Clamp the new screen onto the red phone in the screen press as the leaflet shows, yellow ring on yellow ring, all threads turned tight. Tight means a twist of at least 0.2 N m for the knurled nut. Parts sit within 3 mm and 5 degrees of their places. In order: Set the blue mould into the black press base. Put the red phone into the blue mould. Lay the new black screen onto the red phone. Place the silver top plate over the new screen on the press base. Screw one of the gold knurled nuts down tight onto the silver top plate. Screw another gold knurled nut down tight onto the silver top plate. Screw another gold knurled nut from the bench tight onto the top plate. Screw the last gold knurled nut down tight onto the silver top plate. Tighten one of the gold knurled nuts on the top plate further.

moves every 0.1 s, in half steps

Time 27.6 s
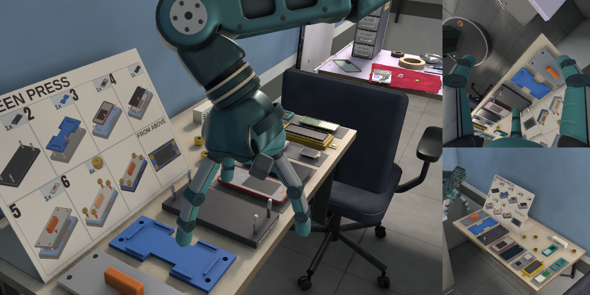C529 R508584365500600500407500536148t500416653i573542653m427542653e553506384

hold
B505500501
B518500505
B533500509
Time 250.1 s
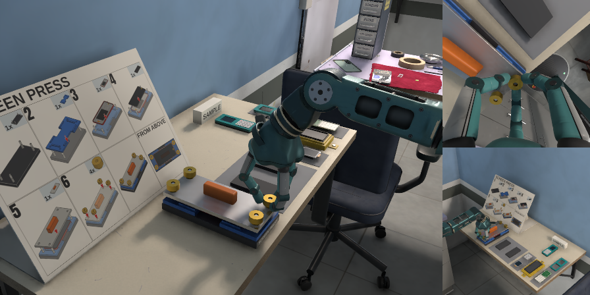C529 R528620420500600499596499473022t500479651i516509651m485509651e601560382

R501500498502446501500t500499500i501500500m499500500
R501500498500412500500t500498500i501501500m498501500
R500500500500390500500t500498500i502501500m498501500
R498500501499380502500t500498499m497502500
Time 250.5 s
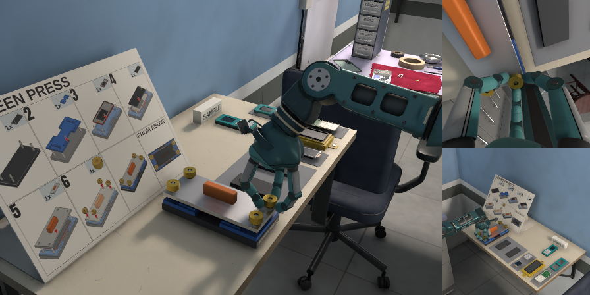C529 R528621420501600500596499526027t500476652i519511652m483510651e598559386

R497498503499376502500i501500499
R497498503499374502500t500501500
R498498501500374500500
R498500499498374499500t500501500
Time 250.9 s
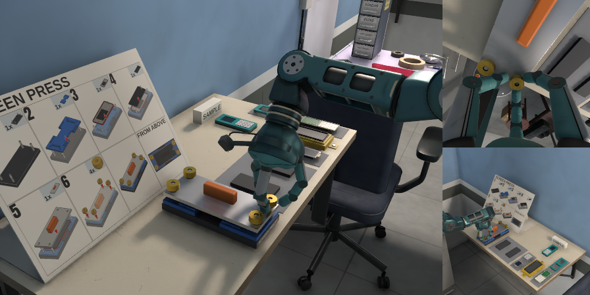C529 R528621420500600501541499591030t500476651i520512651m481511651e586552396

R500500500498374499500
R500498500498374499500i501501500m498501500
R499498498500374500500
R499498498500374500500t500499501
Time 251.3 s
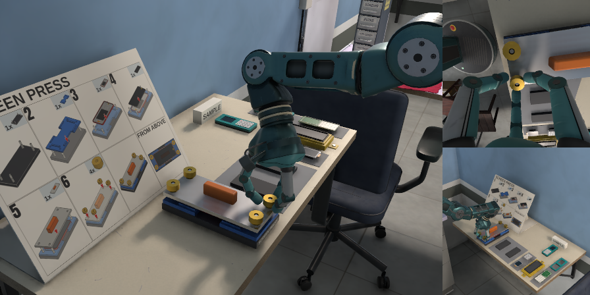C529 R527621421500600500454500589031t500476651i521512651m480512651e571540402

R501500498500374500500t500498501i502501501m498501501
R501500498500374500500m498501501
R501500498500374500500
R501500498501374498500
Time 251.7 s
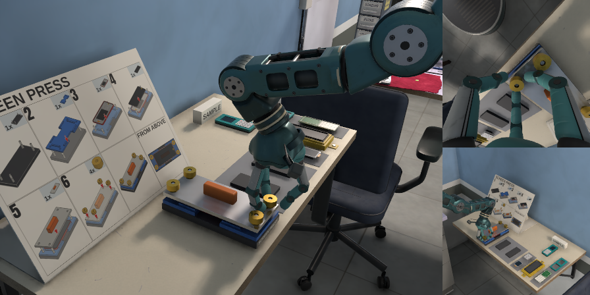C529 R527621420499600499405500530035t500474652i522513652m478513652e565537397

R501500498502376501500t500499500
R501500498502376501500
R502500499502376501500
R502500501500374500500
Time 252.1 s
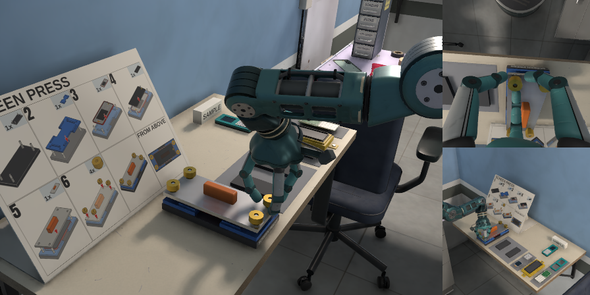C529 R527620420500600499423499436036t500474652i522513652m478513652e574548387

R502500501500374500500
R502500501502374501500
R502500499502374501500
R502502499500374500500
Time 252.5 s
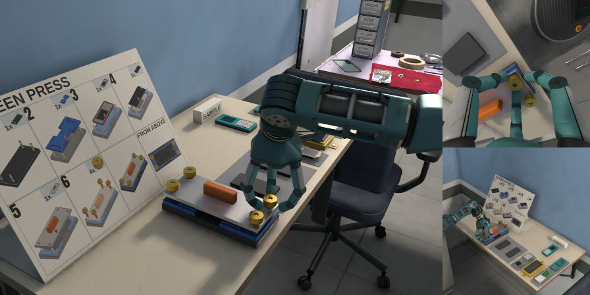C529 R527620420500600500491500400036t500473652i522513652m478513652e590557381

R502500501500382500500
R500500500499390502500
R499500502499410502500
R499500504501448502500
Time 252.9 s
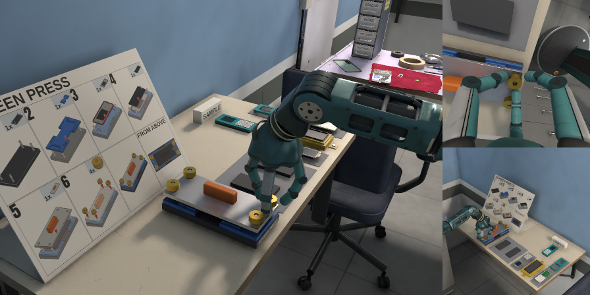C529 R528620420501600500571499430036t500473652i522513652m478513652e599560380

hold
hold
Rt500501500i499499500
R502502499498504499500t500504500i496498500m503498500
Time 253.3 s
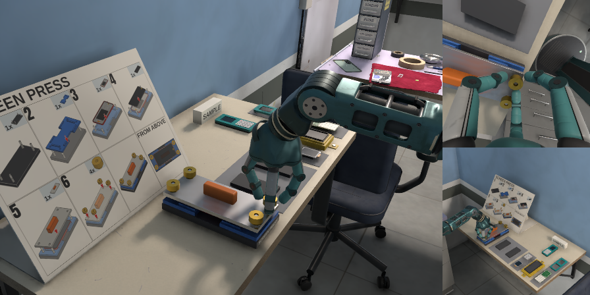C529 R527620420500600500576500435036t500474652i522513652m478513652e600560380

R502502499498512499500
R500500500500526500500t500504500i496498500
R500500500501558498500t500504500i497498500m503498500
R501500498501588498500t500499500i499500500m501499500
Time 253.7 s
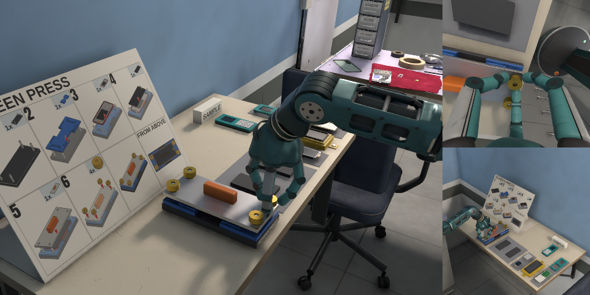C529 R528621420500600499561499421028t500477653i518510652m481511652e598560380

R501500498500610500500t500503499i496498498m503498499
R498500499500620500500t500506497i493496496m506496497
R498498501500624500500t500509496i490494495m509495495
R498498499501624498500
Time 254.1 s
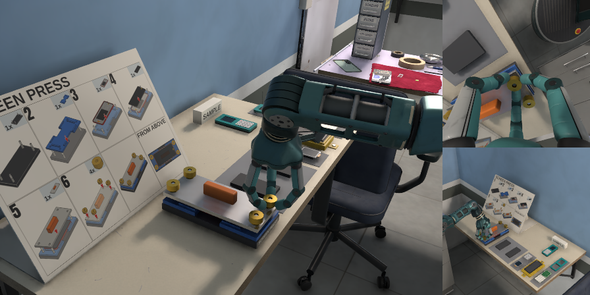C529 R528621420500600499484499401023t500478652i514508650m483510651e587555382

R499498502501624498500t500508497m509495496
R499498502501626498500
R501498502500626500500
R501498502500624500500
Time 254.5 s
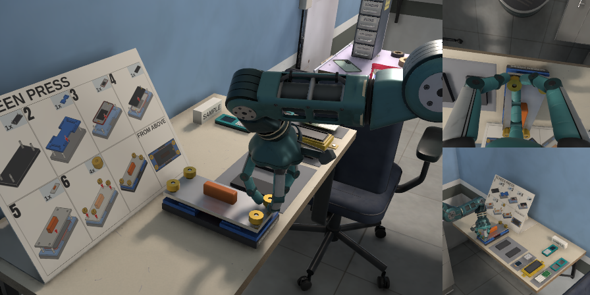C529 R527621420500600500414500450022t500479652i514508650m483510651e572546388

R503498503498626499500
R504498501498626499500
R506498502498626499500
R506498500498626499500
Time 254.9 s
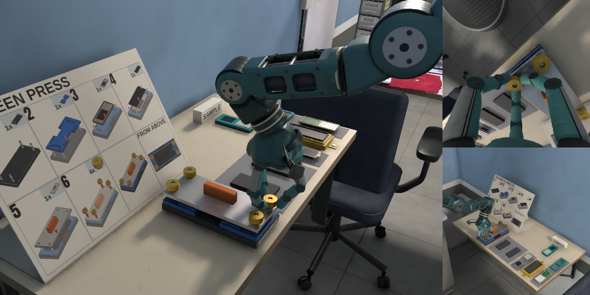C529 R527621420500600501403500524022t500479652i514508651m483510651e564536398

R506498500498626501500
R507498498498626501500
R507498498498626501500
R507498498498626501500
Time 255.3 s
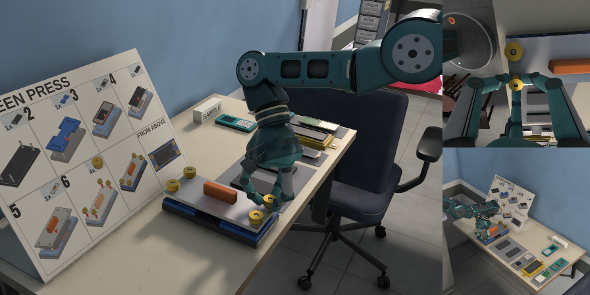C529 R527621421501600501467499594022t500480651i516509651m483510651e573541402

R505500497499628502500t500505498i489495495
R503500497499628502500i488495495
R503500497499626504500i488495494m509496496
R503500497499626504500i488495494m509496496
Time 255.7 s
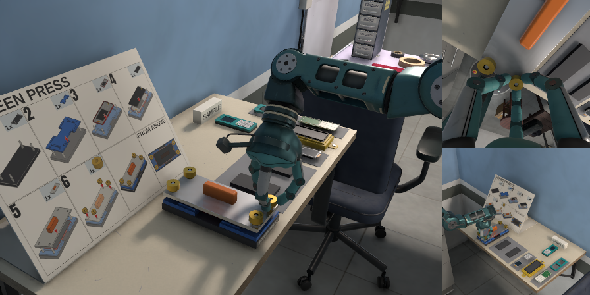C529 R527621421502600500553499585022t500480651i516509652m484510651e587552396

R503500497501626502500i488495494m509496496
R504500495501626502500i488495495m509497496
R504498495501620502500i488495495m509497496
R501498496501612502500i488495495m508497496
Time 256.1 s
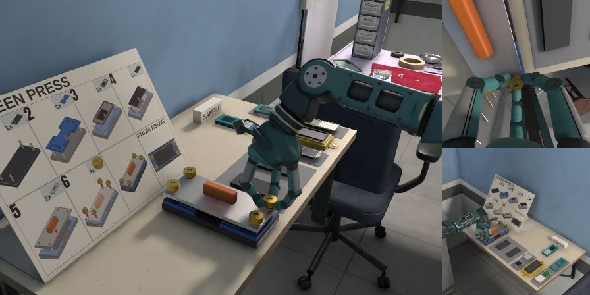C529 R528621421502600499599498514022t500479652i516509652m484509651e598559386

R501498496501592502500i488495495m508498497
R499498498501552504500i489496494m508498496
Ri489496494m508498496
R499498498501502502500i488496494m508498496
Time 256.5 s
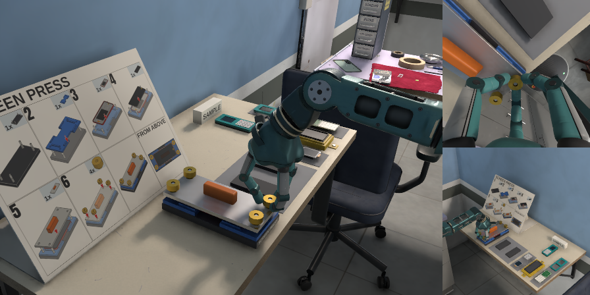C529 R528621421500600499596499472022t500479652i516509651m484509651e601560382

Ri489496495m508498497
Ri489496495m508498497
R501498498502498501500t500504499i493497497m505499498
R501498498502492501500t500501500i499499500m501500500
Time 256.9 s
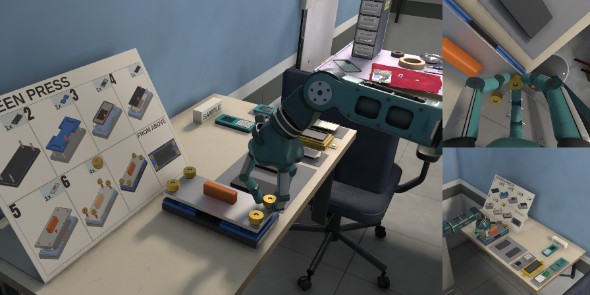C529 R528621421501600500596499473022t500479652i516509651m484509651e601560382

R501498498500472500500t500499500i501500500m499500500
R501500498500436500500t500499500i501501500m499501500
R501500498499404502500t500499499
R500500500499386502500
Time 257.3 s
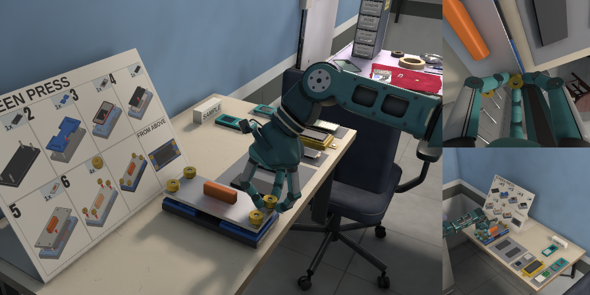C529 R528621420501600500597499523027t500476652i519511652m483510651e599559385

R498498501499380502500
R497498503499376502500i499499499
R496498501498374499500
R498500499498374499500i497499498
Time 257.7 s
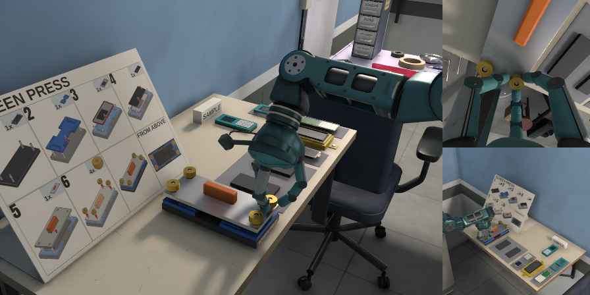C529 R528621420500600500545500590027t500477651i519511652m483510651e589553395

R499498498500374500500
R500498500500374500500
R501498498498374499500i497498499
R501500498499374498500
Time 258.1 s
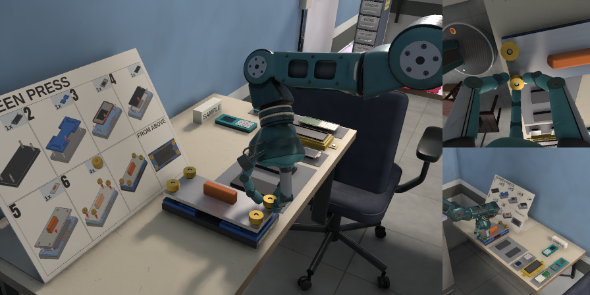C529 R528621421500600500458500591027t500477651i519511651m482510651e574542402

R499500496501374498500
R499500496500374500500
R501500498500374500500i497498499
R501500498500374500500
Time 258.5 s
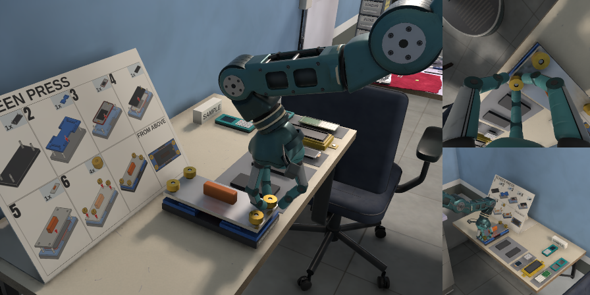C529 R527621420500600500403500524027t500477651i517510651m481511652e564536399

R501500498500374500500m501499499
R502500499500374500500
R502502499502376501500
R502502499502374501500m502499499
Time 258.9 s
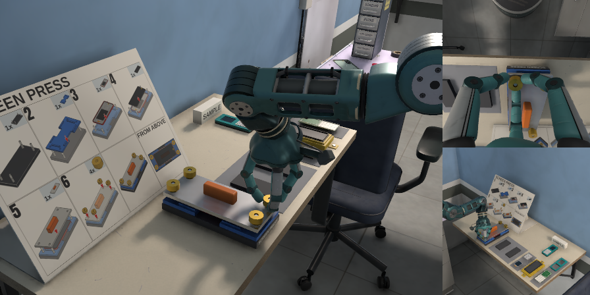C529 R527620420501600499420500440026t500477651i516509651m481511651e571545389

R502500499501374502500i499500500
R502500501501374502500
R502502501501374502500i501500500m502499499
R500502500499372502500i501501500
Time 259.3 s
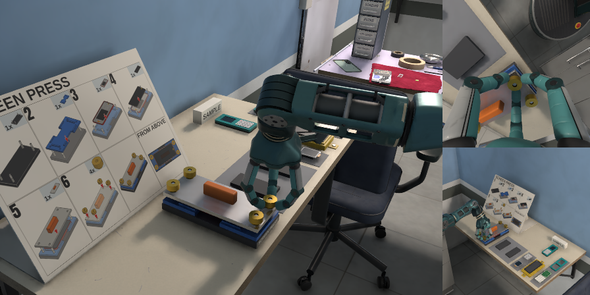C529 R528621420502600499497499400026t500477651i516509651m482511651e586555382

R500500500499374502500m502499499
R500498500499382504500t500501500m502499499
R500498500499390504500
R498498499500420506500t500502500m501500500
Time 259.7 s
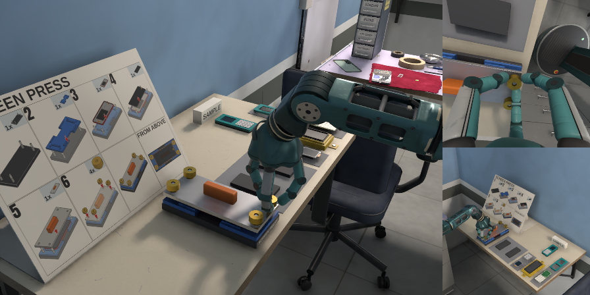C529 R528620420502600500570499429026t500476652i517510651m483510650e598560380

R498500501501462504500m499500501
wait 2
Rt500501500
Ri500500501
Rt500499501i503502502m500500502
Rm505497501
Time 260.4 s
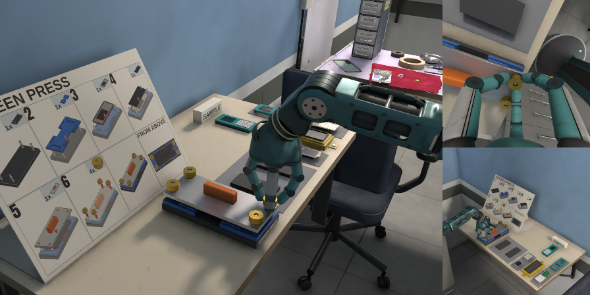C529 R527621420500600500576500435027t500477652i518510652m482510651e600560380

R501500498500504500500t500501500i499500500m499500500
R501500498500512500500t500515494i483490491m515492491
R500500500500528500500t500523489i472484483m524486484
R502500501500562500500t500515493i483490491m515491491
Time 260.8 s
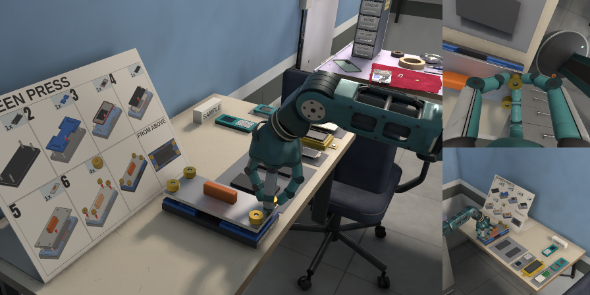C529 R527621420500600500572500431022t500479652i516509651m485509651e599560380

R502498501500592500500t500518491i480489488m518489489
R501498498501610498500t500521489i477487485m522487485
R502498499501618498500t500524487i474485482m525485482
R502498501500624500500t500527485i471483479m528483479
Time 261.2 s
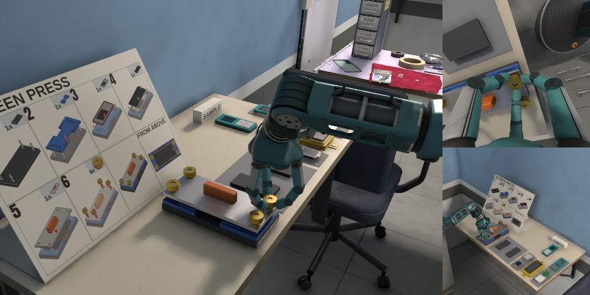C529 R527621420500600500505500400020t500479652i515509651m485508650e590557381

R502498501500626500500t500529482i468482475m531482475
R502498499499626498500t500529483
R504498499499624498500t500528483
R504498499498624499500
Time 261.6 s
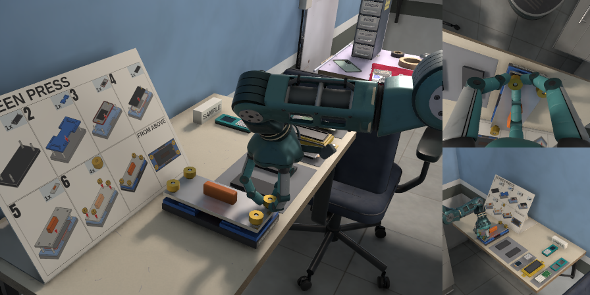C529 R527621420500600500426500433020t500480651i515508651m485509650e575548387

R504498499498624499500
R505496497499608498500
R505496497499586498500
R505496497498572499500
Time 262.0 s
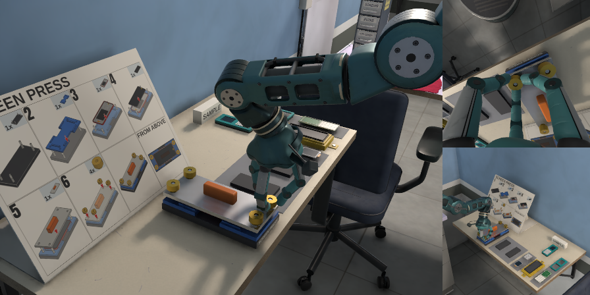C529 R527621421500600501400500502020t500481651i515509651m485509650e565538395

R505496495498568501500
R505496495498566501500
R505498495498566501500
R505498495498554499500
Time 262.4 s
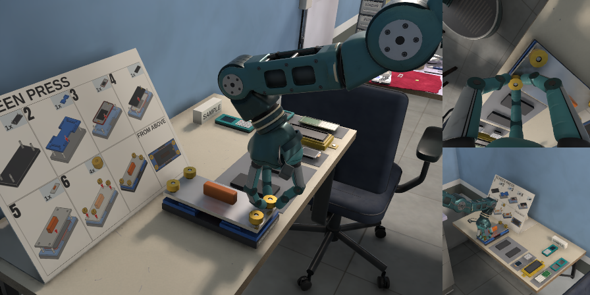C529 R527621421500600501412500547020t500481651i515509651m485509650e564535400

R505496495498536499500
R505496495498526501500
R505498495498524501500
R505496495499522502500
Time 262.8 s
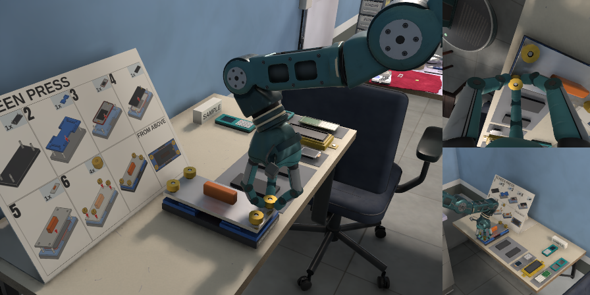C529 R527621421501600500424500565020t500481651i515509651m485509650e566535402

R505496495499524502500
R504498495499536502500
R504498495498554499500i467482475m531481475
R504496495498564501500i467483475
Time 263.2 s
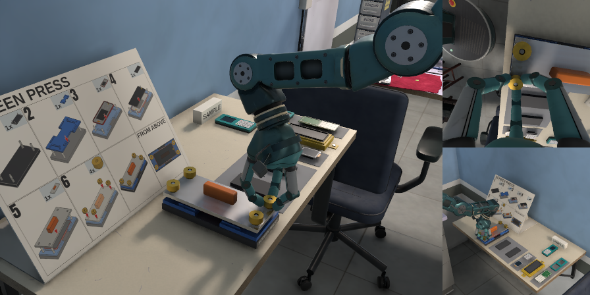C529 R527621421501600501443500582020t500481651i515509651m485509650e569537402

R504496495498568501500i467483475
R504496495499568502500i467483474
R504496495499568502500i467483474
R504496495499568502500i467483474
